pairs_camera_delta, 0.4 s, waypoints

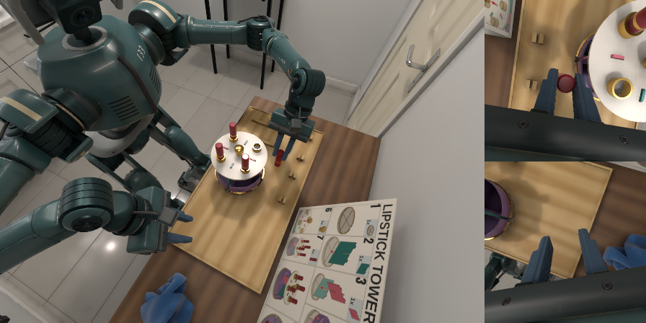R -122 146 481, 47 41 78, 8 86 -50, 34. L 111 -22 645, -21 78 58, -87 -42 25, 20. Base. Camera 701, 0 -50 -86

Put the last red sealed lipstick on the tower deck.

R: position x=+0 y=+0 z=+0 | L: position x=-12 y=-70 z=-36 rotation rx=+0.2 ry=-8.5 rz=-14.5 grip=-20 | base forward=+0 left=+0 turn_left=+0.0
